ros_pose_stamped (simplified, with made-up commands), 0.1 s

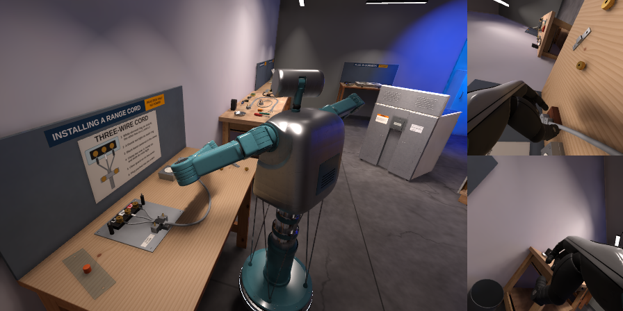R 376 -498 132, 64 2 -76, 76 -16 64, 18, tips 17 23 106, 17 70 108, 6 44 75. L 483 221 102, 48 22 -85, -67 72 -19, 21, tips 15 -22 124, 15 -72 125, 6 -44 74. Base. Camera -474 868 723, 65 -61 -45, -67 -74 4
right_pose: {position: {x: 0.3761, y: -0.4984, z: 0.1315}, orientation: {x: 0.712, y: 0.612, z: 0.266, w: 0.217}}
right_gripper: {position: 0.0185}
right_thumb: {thumb_x: 0.0167, thumb_y: 0.0234, thumb_z: 0.1062}
right_index: {index_x: 0.0168, index_y: 0.0700, index_z: 0.1078}
right_middle: {middle_x: 0.0064, middle_y: 0.0436, middle_z: 0.0745}
left_pose: {position: {x: 0.4832, y: 0.2214, z: 0.1025}, orientation: {x: -0.376, y: 0.886, z: 0.011, w: 0.273}}
left_gripper: {position: 0.0213}
left_thumb: {thumb_x: 0.0152, thumb_y: -0.0215, thumb_z: 0.1242}
left_index: {index_x: 0.0154, index_y: -0.0720, index_z: 0.1255}
left_middle: {middle_x: 0.0064, middle_y: -0.0436, middle_z: 0.0744}
base: {forward: 0.0000, left: 0.0000, turn_left: 0.000}

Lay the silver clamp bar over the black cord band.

right_pose: {position: {x: 0.3762, y: -0.4985, z: 0.1319}, orientation: {x: 0.712, y: 0.612, z: 0.266, w: 0.217}}
right_thumb: {thumb_x: 0.0167, thumb_y: 0.0235, thumb_z: 0.1061}
right_index: {index_x: 0.0167, index_y: 0.0699, index_z: 0.1078}
right_middle: {middle_x: 0.0064, middle_y: 0.0437, middle_z: 0.0746}
left_pose: {position: {x: 0.4795, y: 0.1565, z: 0.1007}, orientation: {x: -0.298, y: 0.907, z: 0.010, w: 0.297}}
left_gripper: {position: 0.0216}
left_thumb: {thumb_x: 0.0152, thumb_y: -0.0215, thumb_z: 0.1243}
left_index: {index_x: 0.0154, index_y: -0.0717, index_z: 0.1251}
left_middle: {middle_x: 0.0065, middle_y: -0.0432, middle_z: 0.0739}
base: {forward: 0.0000, left: 0.0001, turn_left: 0.000}
